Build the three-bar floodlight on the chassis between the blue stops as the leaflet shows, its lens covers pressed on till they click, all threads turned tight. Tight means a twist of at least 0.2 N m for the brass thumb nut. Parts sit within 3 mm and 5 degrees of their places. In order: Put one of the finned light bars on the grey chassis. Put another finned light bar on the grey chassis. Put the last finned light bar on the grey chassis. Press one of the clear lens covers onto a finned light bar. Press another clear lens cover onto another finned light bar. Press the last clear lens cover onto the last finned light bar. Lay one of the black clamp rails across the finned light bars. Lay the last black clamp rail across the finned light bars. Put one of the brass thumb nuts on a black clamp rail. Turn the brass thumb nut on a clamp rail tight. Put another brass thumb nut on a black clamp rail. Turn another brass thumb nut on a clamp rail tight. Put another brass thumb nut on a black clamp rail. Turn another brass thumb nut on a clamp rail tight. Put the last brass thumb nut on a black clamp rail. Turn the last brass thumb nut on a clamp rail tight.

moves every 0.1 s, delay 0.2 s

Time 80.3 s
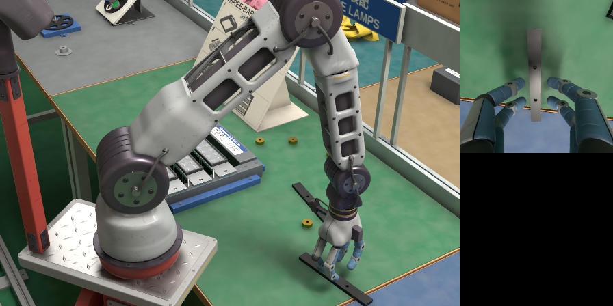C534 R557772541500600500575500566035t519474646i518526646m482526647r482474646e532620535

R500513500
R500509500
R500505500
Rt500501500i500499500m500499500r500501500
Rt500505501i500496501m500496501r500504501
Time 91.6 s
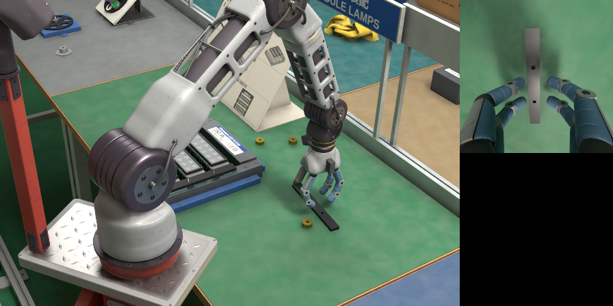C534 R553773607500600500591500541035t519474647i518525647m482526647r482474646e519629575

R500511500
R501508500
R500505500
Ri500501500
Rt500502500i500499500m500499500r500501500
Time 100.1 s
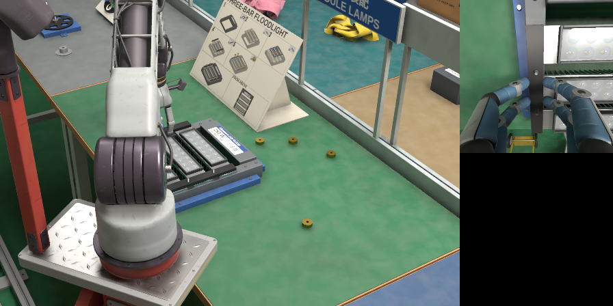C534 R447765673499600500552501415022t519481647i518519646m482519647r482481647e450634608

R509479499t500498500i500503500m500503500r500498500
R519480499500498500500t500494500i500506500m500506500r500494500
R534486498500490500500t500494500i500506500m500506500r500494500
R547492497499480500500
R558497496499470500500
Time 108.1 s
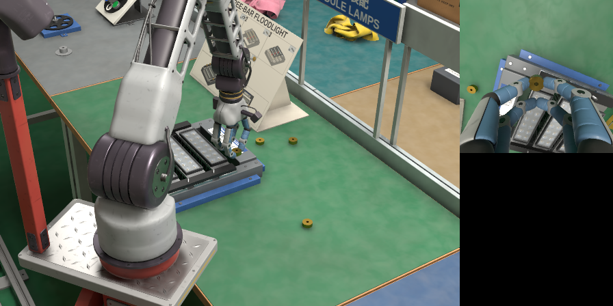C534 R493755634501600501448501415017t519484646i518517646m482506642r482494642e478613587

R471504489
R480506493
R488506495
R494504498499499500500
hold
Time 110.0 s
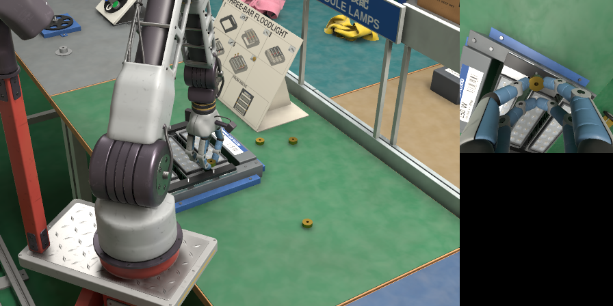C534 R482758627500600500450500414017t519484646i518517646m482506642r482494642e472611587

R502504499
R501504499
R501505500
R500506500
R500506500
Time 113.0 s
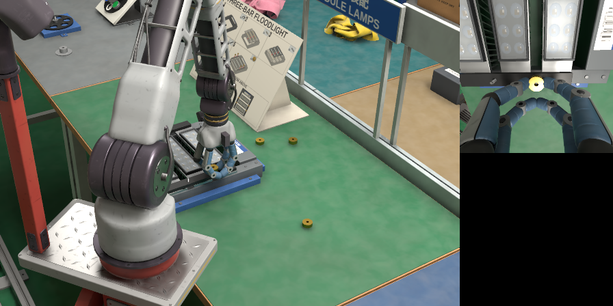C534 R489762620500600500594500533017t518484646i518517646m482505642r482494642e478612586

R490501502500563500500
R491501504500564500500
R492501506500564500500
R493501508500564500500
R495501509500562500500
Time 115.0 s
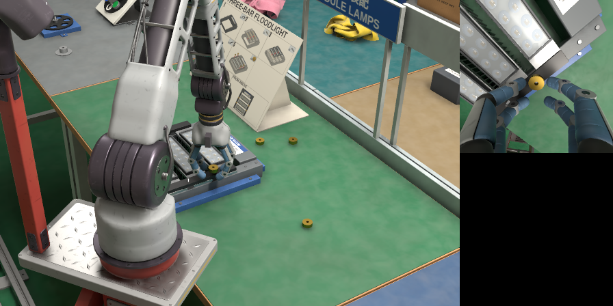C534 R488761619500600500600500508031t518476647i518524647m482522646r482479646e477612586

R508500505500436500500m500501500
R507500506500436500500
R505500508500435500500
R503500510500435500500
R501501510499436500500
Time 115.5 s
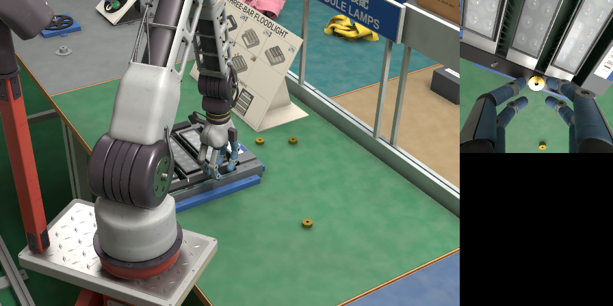C534 R491761622500600501538499593031t518477647i518524647m482523646r482477647e479613586

R499500510499436500500
R497500509500436500500
R495500508500436500500
R493500507500436500500
R492500506500436500500
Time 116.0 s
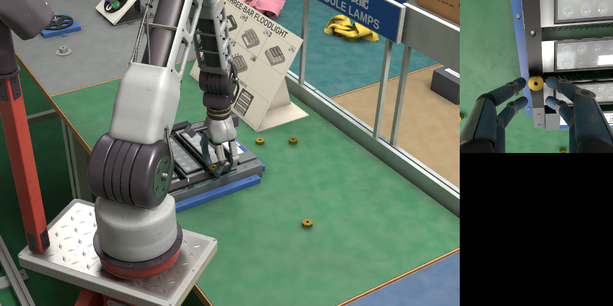C534 R491762627500600500434500575031t518477647i518524647m482523646r482477647e478614588

R491500503500436501500
R490500501500436500500
R491500499500436500500
R491501497500436500500
R492501496500438500500t500502500i500498500m500499500r500502500
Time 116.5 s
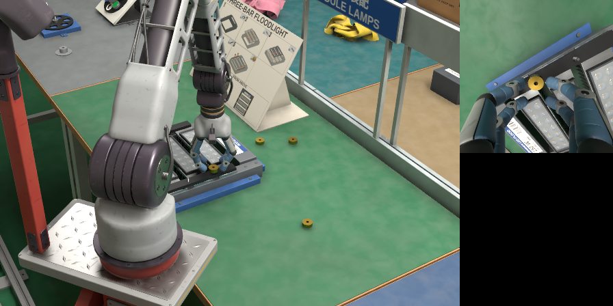C534 R486761628500600500403500475031t518477647i518524647m482523646r482477647e475614589

R493501495500445500500t500505500i500495500m500496500r500505500
R496501495500455500500t500505500r500505500
R498501496500473500500t500505500i500495500m500496500r500505500
R499500498500489500500t500505500i500495500m500496500r500506500
Rt500501500i500500499m500496501
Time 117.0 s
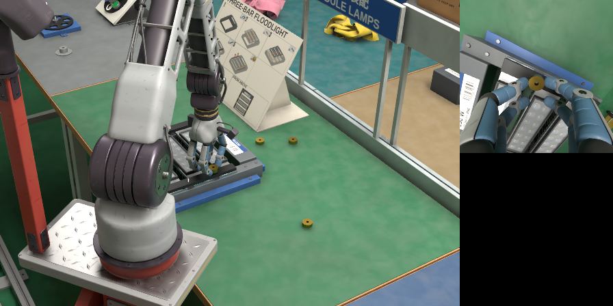C534 R483762626500600501455501411022t518481647i518520647m482520646r482482647e473614589

Rm500496501
Rt500506498i500493498m500496499r500505498
R501500501500509500500t500513495i500483495m500488494r500513494
R502500503500524500500t500518492i500475490m500480489r500521489
R504500505500541500500t500519492i500474489m500482491r500519491
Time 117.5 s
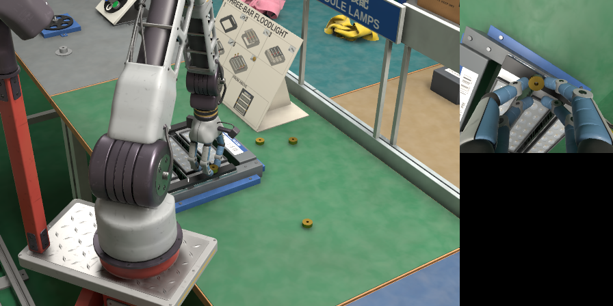C534 R483762626500600501453501412020t519483647i518518646m482512645r482490645e473614589

R506500506500554500500t500519492
R508500505500561500500r500513494
R509500503500563500500
R510500501500564500500
R510500499500564500500
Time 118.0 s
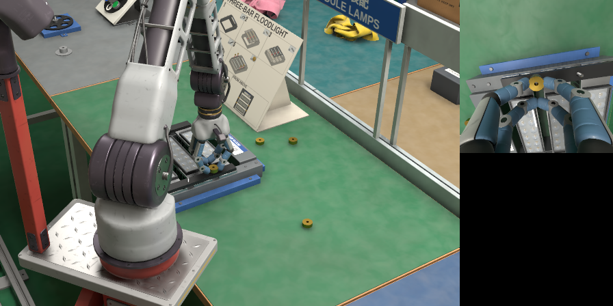C534 R487762628500600500402500481017t518484646i518517646m482507642r482496642e475615590

R509500497500564500500
R508500495500564500500
R507500494500564500500
R505500492500564500500
R503500491500564499500
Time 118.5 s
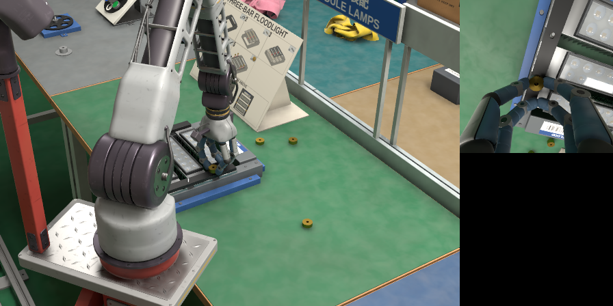C534 R491762627500600500439500579017t518484647i518517646m482507642r482496642e478615589

R501500491500564499500
R499500491500564500500
R497500491500565500500
R495500492500565500500
R493500493500564500500
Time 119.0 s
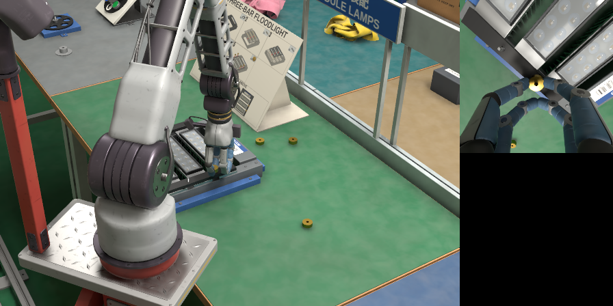C534 R491762622500600500543500590017t518484647i518517646m482507642r482496642e479613587

R492500495500564500500
R491500496500564500500
R490500498500564500500
R490500501500564500500
R491500503500564500500
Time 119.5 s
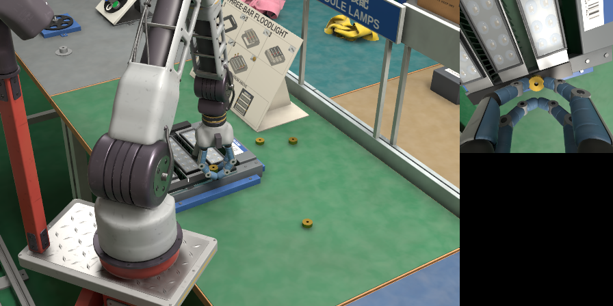C534 R487762619500600500600500502017t518484647i518517646m482507642r482496642e477612586

R491500505500564499500
R493500506500564499500
R494500508500564500500
R496500508500560500500
R498500508500552500500
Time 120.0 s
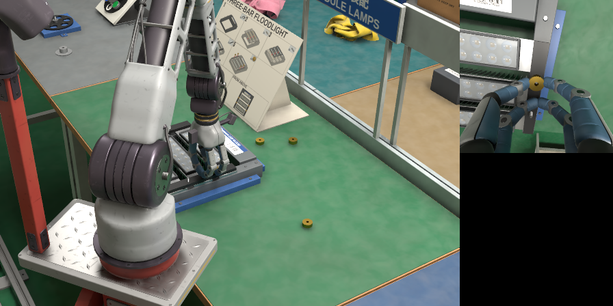C534 R483762622500600500547500412017t518484647i518517646m482507642r482496642e474613588

R499500506500537500500t500509496i499487495m500493497r500506497
R500500503500520500500t499500500i500499500m500499500r500501500
R500500499500499500500t500499500i500501500m500501500r500499500
R500499496500478500500
R501499493500459500500t501500500m500501500r500499500
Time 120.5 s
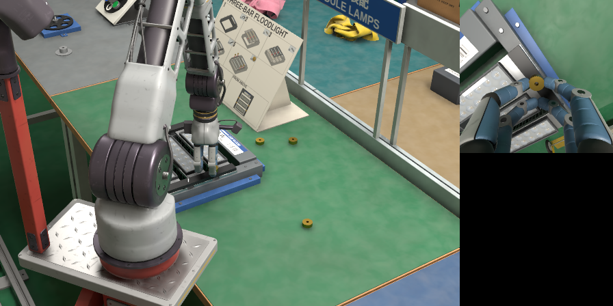C534 R483762624500600500497500400021t517482647i518519647m482509643r482495643e473613589

R503498492500446500500t500500499i500501500
R505498492500439500500t500496499i500504499m500505500r500495500
R506499493500436500500t500494499i500506500m500510502r500487502
R508500494500435500500t500495500i500504500m500511503r500485503
R509500496500436501500t500498501i500501501m500509503r500488503
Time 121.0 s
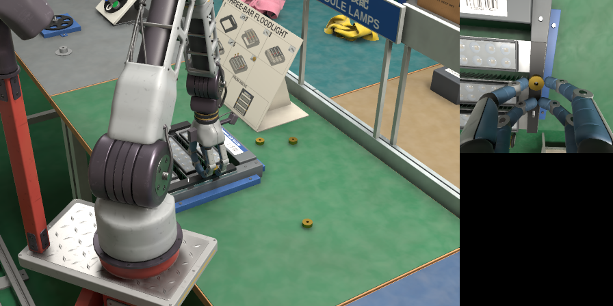C534 R484762621500600500576500435029t518478646i518523646m482513644r482490643e474612587

R510499498500436501500i500499500r500493502
R510499500500436500500t500501500m500503501r500496501
R509500502500436500500
R509500504500436500500
R508500506500436500500m500501500
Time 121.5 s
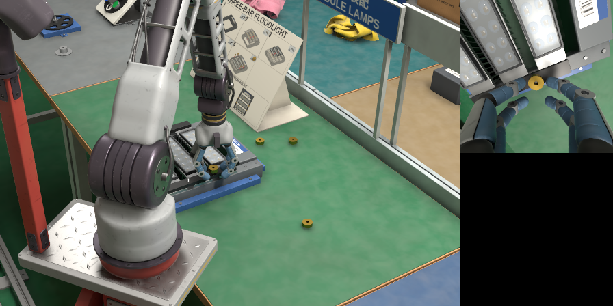C534 R489761620500600500592500539031t518476647i518524647m482523647r482477647e478612586

R506500508500436500500
R504500510500436500500
R502500510500436500500
R500500510500436500500
R498501510500436500500
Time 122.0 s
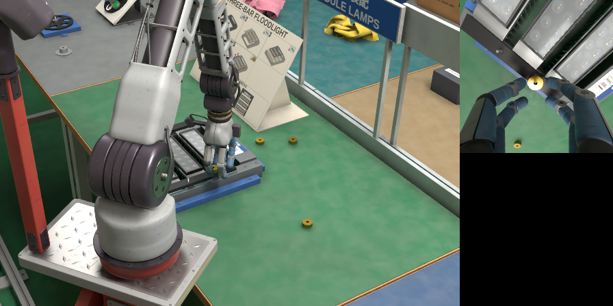C534 R492761624500600500507500600031t518477647i518524647m482523647r482477647e479613587

R496500509500436500500
R494500508500436500500
R492500506500436500500
R491500504500436500500
R490500502500436500500
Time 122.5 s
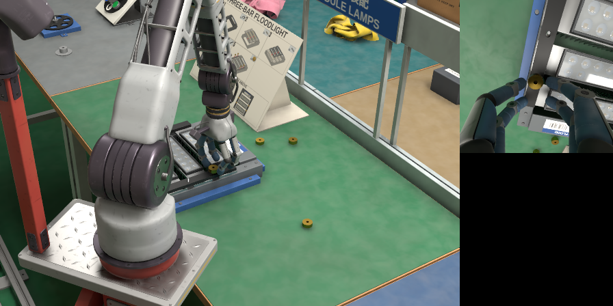C534 R490761628500600500414500551031t518477647i518524647m482523647r482477647e477614589

R490500500500436500500
R490501498500436500500
R491501496500436500500
R493501495500440500500t500503500i500496500m500496500r500503500
R495500495500449500500t500505500i500495500m500495500r500505500
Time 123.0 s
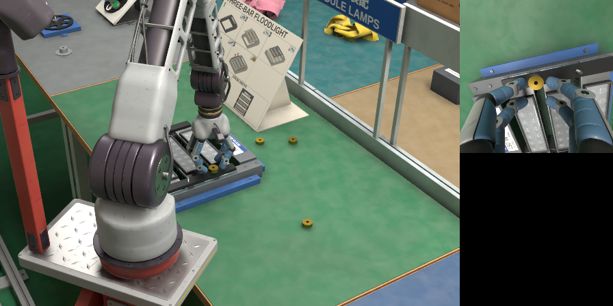C534 R485762628500600500416500446031t518477647i518524647m482523647r482477647e474614589

R497500495500464500500i500495500m500495500
R498500497500482500500t500505500i500495500m500495500r500505500
Rt500502500i500500499m500495500r500505500
Rt500504498i500494498m500495498r500505498
Rt500510496i500485494m500487495r500513495
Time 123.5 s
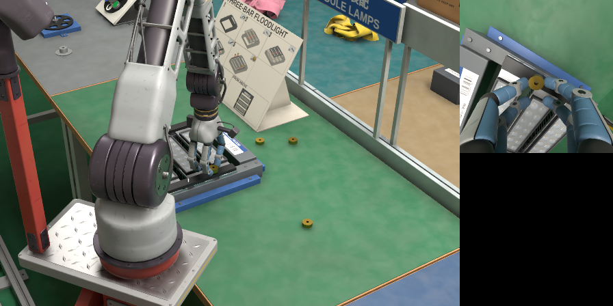C534 R483762626500600500455501411022t518481647i518520647m482517647r482483647e473613589

R500501500500503500500t500516493i500476490m500480490r500519490
R502500502500516500500t500517493i500475489m500482491r500518491
R503500504500532500500t500518493i500475489m500487494r500513494
R505500506500548500500
R507500506500558500500
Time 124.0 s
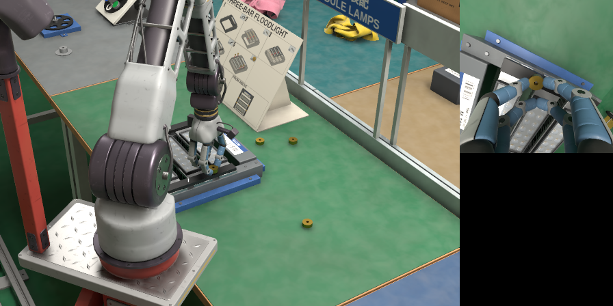C534 R484762627500600500437500422018t518483646i518518646m482505642r482494642e474614589

R509500504500563500500
R510500502500564500500
R510500500500564500500
R509500498500564500500
R509500496500564500500
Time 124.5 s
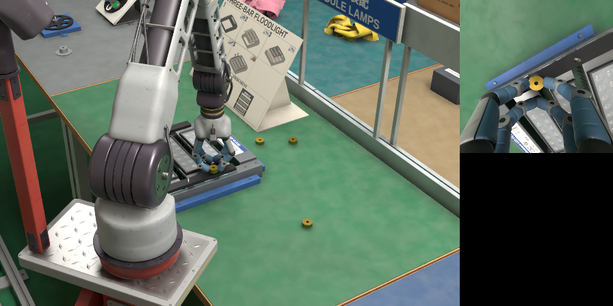C534 R488762628500600500401500516018t518483646i518518646m482505642r482494642e476615589

R507500494500564500500
R506500493500564500500
R504500491500564500500
R502500491500564500500
R500500491500564500500
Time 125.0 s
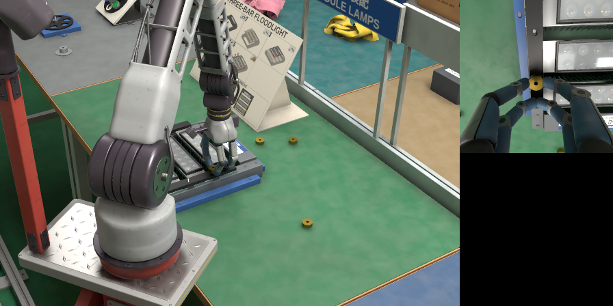C534 R492762625500600500469500595018t518483646i518517646m482505642r482494642e479614588

R498500491500564500500
R496500491500564499500
R494500492500564499500
R492500494500564500500
R491500496500564500500
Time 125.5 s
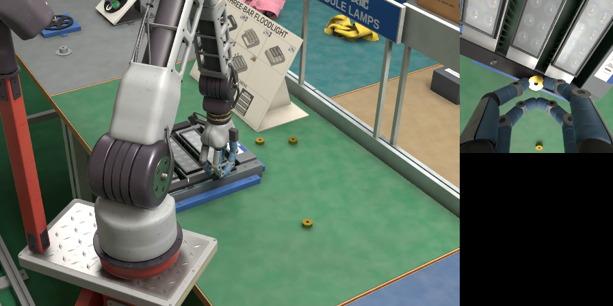C534 R491762621500600500571500570018t518483646i518517646m482505642r482494642e478613587

R490500498500564500500
R490500500500564500500
R490500502500564500500
R491500504500564499500
R492500506500564499500
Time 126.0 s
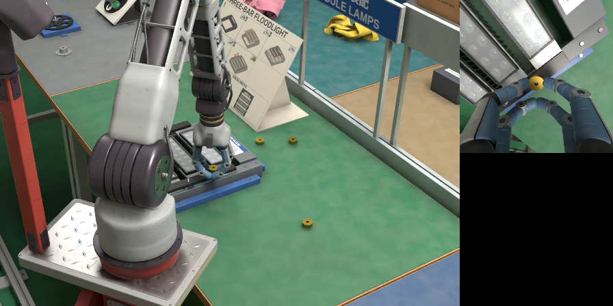C534 R486762620500600500595500468018t518483646i518517646m482505642r482494642e476612587

R493500508500564499500
R495500509500562500500
R497500508500555500500
R499500507500545500500t500513495i500481493m500491496r500509496
R500500504500528500500t500504498i500493498m500497498r500503498
